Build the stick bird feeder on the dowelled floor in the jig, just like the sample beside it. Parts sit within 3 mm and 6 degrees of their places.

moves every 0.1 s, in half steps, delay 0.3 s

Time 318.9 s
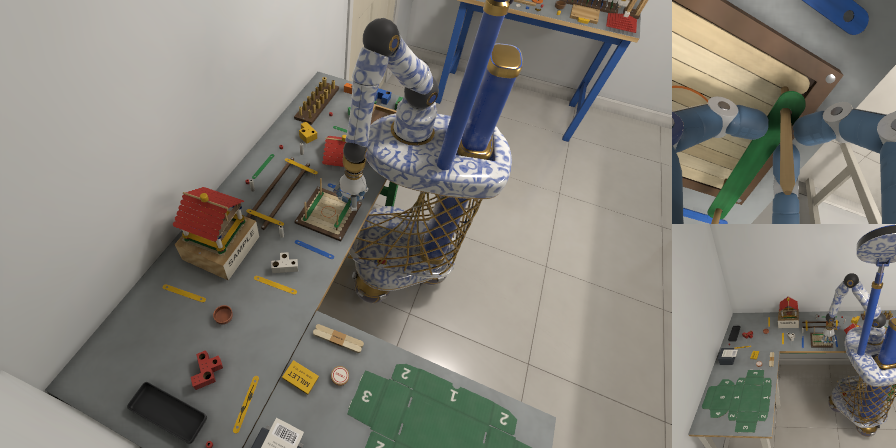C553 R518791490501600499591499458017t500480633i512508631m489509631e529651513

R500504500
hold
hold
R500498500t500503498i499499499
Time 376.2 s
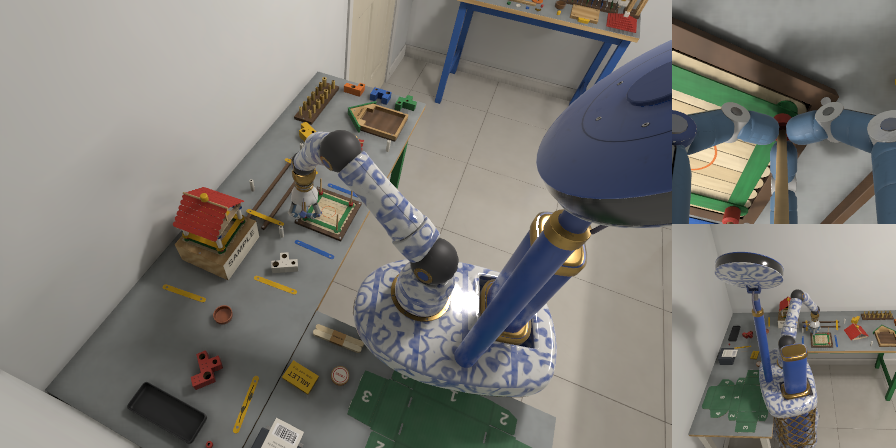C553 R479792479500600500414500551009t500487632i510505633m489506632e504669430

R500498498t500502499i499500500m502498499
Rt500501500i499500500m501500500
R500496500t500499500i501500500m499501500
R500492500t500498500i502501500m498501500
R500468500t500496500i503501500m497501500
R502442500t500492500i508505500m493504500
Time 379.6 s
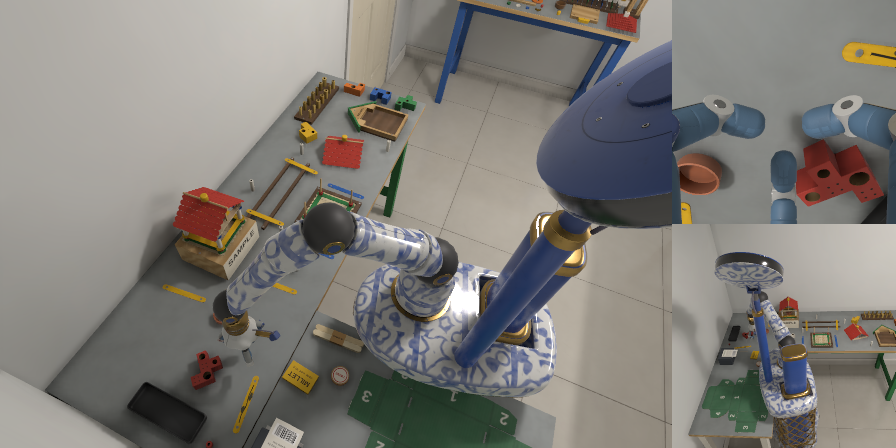C553 R442782352501600500443501418028t500478632i519511633m481511632e496662364

R470510392498464500500
R469510394498464500500
R468510392498464502500
R471510396498466502500
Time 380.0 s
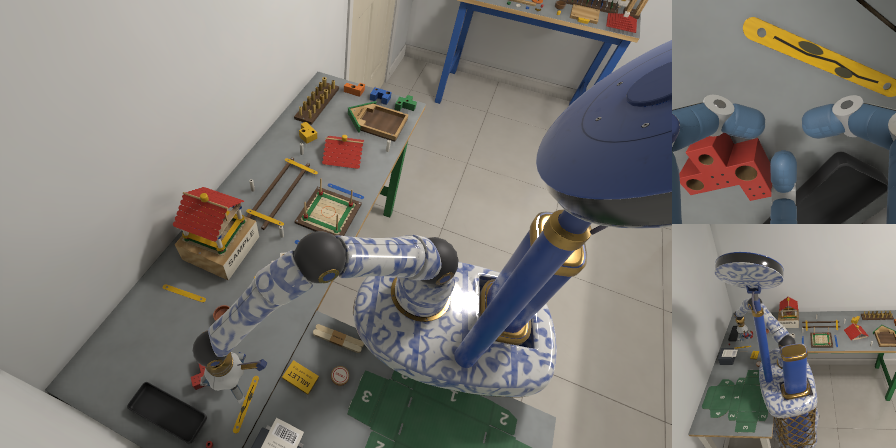C553 R435785329500600501467501406028t500478632i519511633m481511632e492673354

R477508414498472502500
R481506438498480502500
R490502466500488502500
hold
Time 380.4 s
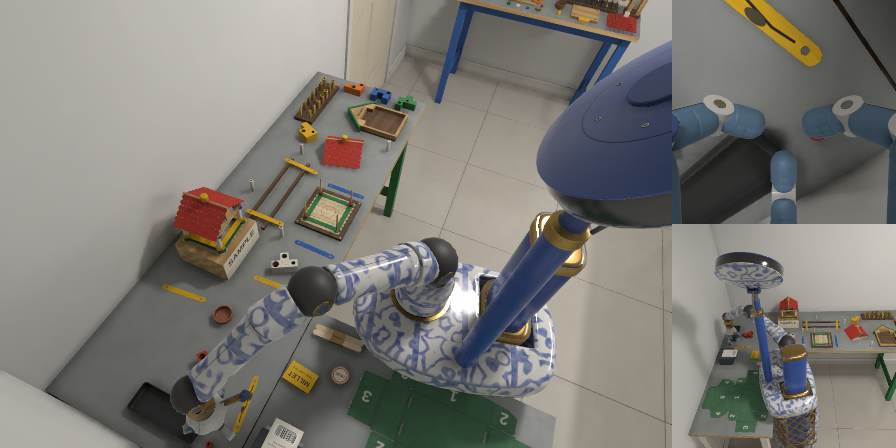C553 R429787306501600500492500400028t500478632i519511633m481511632e490690345

hold
hold
R494516502
R488532502498500500500
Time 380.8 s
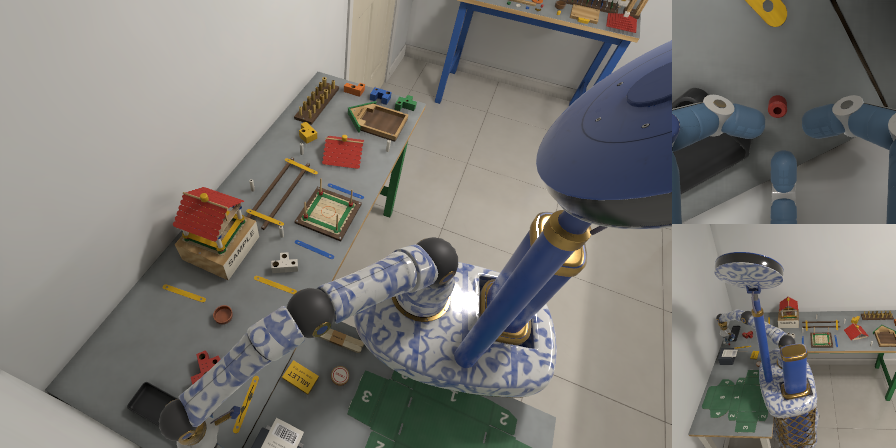C553 R427788300500600501499501400028t500478632i519511633m481511632e490695342

R490540502
R496540502
R500536502
R498526500
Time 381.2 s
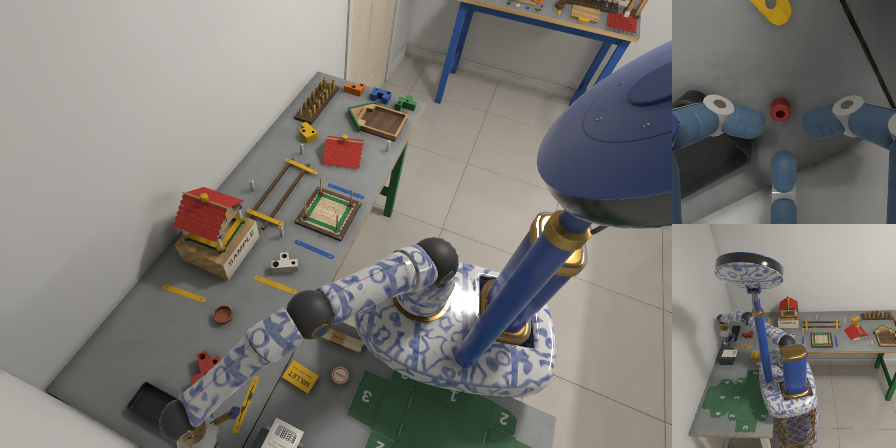C553 R425792300500600500499500400028t500478632i519511633m481511632e488700342

R500514500
R500504500
hold
hold
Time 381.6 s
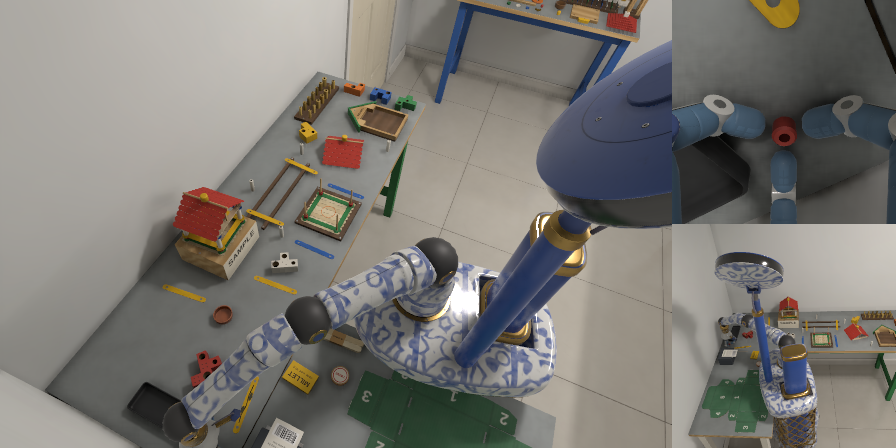C553 R425799301500600500499500400028t500478632i519511633m481511632e488705342

Rt500505500i495498500m504498500
hold
Rt500505500i495497500m504498500
Rt500504500i495497500m504498500
Rt500503500i496497500m504498500
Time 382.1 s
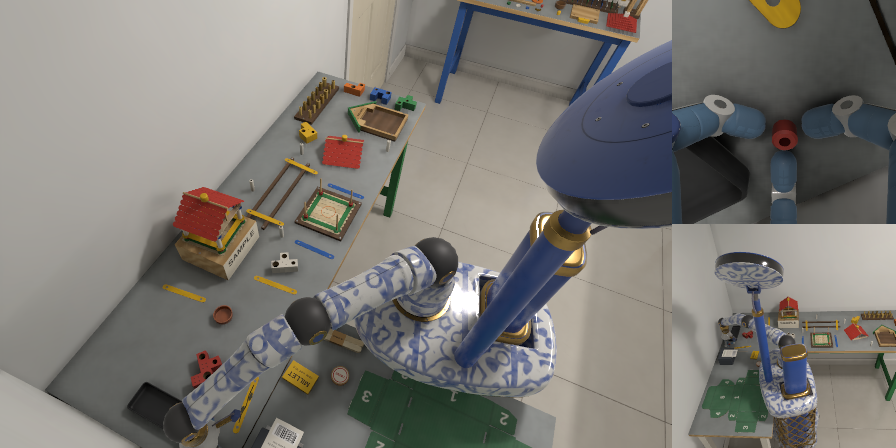C553 R425799301500600500499500400024t500481633i517510633m483510633e488705342

Rt500504500i495497500m504498500
Rt500504500i495497500m504497500
Rt500500499i498499498m501499499
Rt500501498i496498496m504498497
